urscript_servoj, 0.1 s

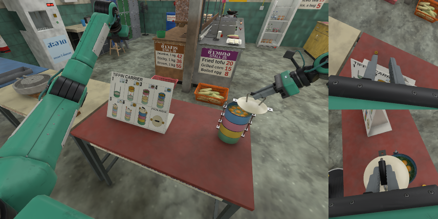R joints 79 39 -59 77 -72 80 -46, 718 -174 324, 10 69 -72, 99 -15 0, 14. L joints 84 34 -32 53 -142 90 10, 842 501 426, 59 12 -80, 20 -98 -1, 25. Torso joints 591. Base. Camera 138 28 643, 73 25 -63, 32 -95 0
servoj([1.3814, 0.6840, -1.0381, 1.3410, -1.2635, 1.3885, -0.7977]) # right
rq_move(223) # right
servoj([1.4733, 0.5949, -0.5643, 0.9197, -2.4712, 1.5704, 0.1715]) # left
rq_move(197) # left
set_torso([0.591])
set_base([0.000, 0.000, 0.0000])

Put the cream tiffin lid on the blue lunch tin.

servoj([1.3819, 0.6088, -1.0542, 1.2253, -1.2872, 1.3758, -0.8534]) # right
rq_move(253) # right
servoj([1.4727, 0.5958, -0.5638, 0.9222, -2.4706, 1.5716, 0.1720]) # left
set_base([0.000, 0.000, -0.0001])
